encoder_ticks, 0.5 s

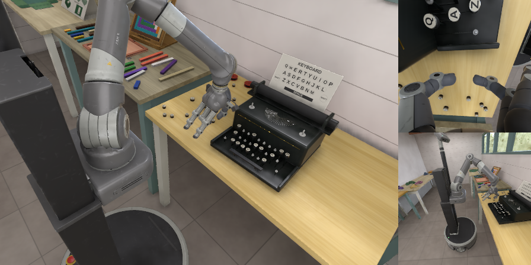R joints -51 42 -67 121 41 64 115, 521 5 68, 5 9 -99, -100 4 -4, 34, tips 0 -30 158, 30 125 157, 0 28 160, -30 125 157. Torso joints 683. Base. Camera -136 -576 784, 52 53 -67, 74 -67 5
1463,2530,1291,3426,2515,2774,3359,34,0,-30,158,30,125,157,0,28,160,-30,125,157,683,0,0,2048

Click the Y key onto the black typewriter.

1474,2652,1311,3315,2569,2894,3630,35,0,-30,158,30,125,157,0,28,160,-30,124,157,683,0,0,2048
